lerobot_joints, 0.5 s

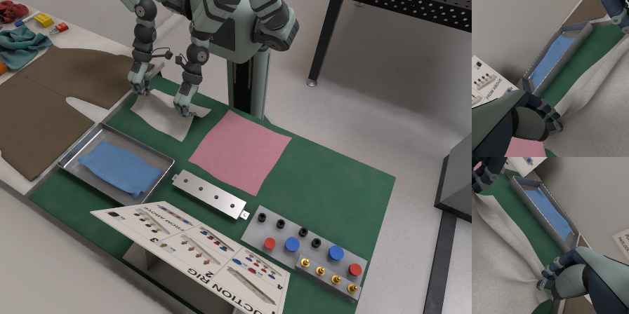R joints 140 32 54 142 62 15 12, 405 -149 63, -1 0 -100, 100 1 -1, 1, tips 13 31 105, 18 45 105, 4 45 105, -11 39 102. L joints 151 -4 49 132 43 7 35, 409 34 63, 1 0 -100, -100 -1 -1, 1, tips 12 -33 105, 18 -47 105, 3 -46 105, -10 -42 102. Torso joints 620. Base. Camera 868 515 802, -45 -27 -85, -51 86 -1
{"right_j1.pos": 139.6, "right_j2.pos": 31.9, "right_j3.pos": 53.5, "right_j4.pos": 142.4, "right_j5.pos": 62.1, "right_j6.pos": 15.3, "right_j7.pos": 12.2, "right_grip.pos": 2, "right_thumb_x.pos": 12.8, "right_thumb_y.pos": 31.1, "right_thumb_z.pos": 104.8, "right_index_x.pos": 17.7, "right_index_y.pos": 44.6, "right_index_z.pos": 105.2, "right_middle_x.pos": 3.6, "right_middle_y.pos": 45.4, "right_middle_z.pos": 105.5, "right_ring_x.pos": -11.0, "right_ring_y.pos": 39.2, "right_ring_z.pos": 102.2, "left_j1.pos": 150.8, "left_j2.pos": -4.0, "left_j3.pos": 48.9, "left_j4.pos": 131.8, "left_j5.pos": 43.2, "left_j6.pos": 7.0, "left_j7.pos": 34.6, "left_grip.pos": 1, "left_thumb_x.pos": 12.4, "left_thumb_y.pos": -33.3, "left_thumb_z.pos": 104.6, "left_index_x.pos": 17.9, "left_index_y.pos": -47.5, "left_index_z.pos": 105.3, "left_middle_x.pos": 3.5, "left_middle_y.pos": -46.0, "left_middle_z.pos": 105.2, "left_ring_x.pos": -10.4, "left_ring_y.pos": -41.6, "left_ring_z.pos": 102.5, "t1.pos": 619.6, "forward.pos": 0.0, "left.pos": 0.0, "turn_left.pos": 0.0}

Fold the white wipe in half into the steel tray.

{"right_j1.pos": 145.6, "right_j2.pos": 34.6, "right_j3.pos": 57.0, "right_j4.pos": 140.4, "right_j5.pos": 63.6, "right_j6.pos": 5.9, "right_j7.pos": 9.1, "right_grip.pos": 0, "right_thumb_x.pos": 13.0, "right_thumb_y.pos": 32.6, "right_thumb_z.pos": 104.5, "right_index_x.pos": 17.7, "right_index_y.pos": 42.5, "right_index_z.pos": 104.6, "right_middle_x.pos": 3.6, "right_middle_y.pos": 45.0, "right_middle_z.pos": 105.0, "right_ring_x.pos": -11.0, "right_ring_y.pos": 39.0, "right_ring_z.pos": 102.2, "left_j1.pos": 156.6, "left_j2.pos": 0.4, "left_j3.pos": 50.7, "left_j4.pos": 130.1, "left_j5.pos": 43.1, "left_j6.pos": -1.1, "left_j7.pos": 30.1, "left_grip.pos": 0, "left_thumb_x.pos": 12.5, "left_thumb_y.pos": -35.5, "left_thumb_z.pos": 104.0, "left_index_x.pos": 17.8, "left_index_y.pos": -45.9, "left_index_z.pos": 105.0, "left_middle_x.pos": 3.5, "left_middle_y.pos": -44.9, "left_middle_z.pos": 104.5, "left_ring_x.pos": -10.4, "left_ring_y.pos": -41.6, "left_ring_z.pos": 102.4, "t1.pos": 618.5, "forward.pos": -0.2, "left.pos": 0.0, "turn_left.pos": 0.0}
